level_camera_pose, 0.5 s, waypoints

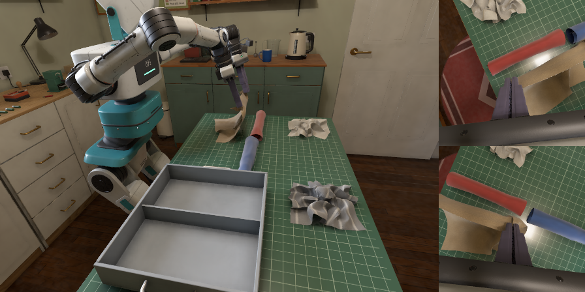R 63 348 946, 30 95 1, 1 1 -100, 2. L 111 347 1128, 26 95 -15, -49 0 -87, 2. Base. Camera 508, -3 50 87, 100 5 0
R516587487530595501501501400002 L528587532526595485451500413002 B500500500

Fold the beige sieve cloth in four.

R516587487531595500499500400003 L529587532526595484448500414003
